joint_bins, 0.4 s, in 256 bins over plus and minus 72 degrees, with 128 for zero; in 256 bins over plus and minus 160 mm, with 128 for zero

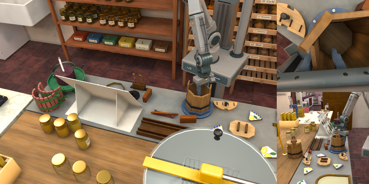R joints 23 24 50 138 -36 27 -7, 370 137 92, 3 7 -100, 89 -45 0, 41. Torso joints 571. Base. Camera 1407 583 1127, -54 -50 -68, -62 78 -8

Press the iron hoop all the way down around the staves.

120 132 119 129 121 123 135 94 128 128 128 128
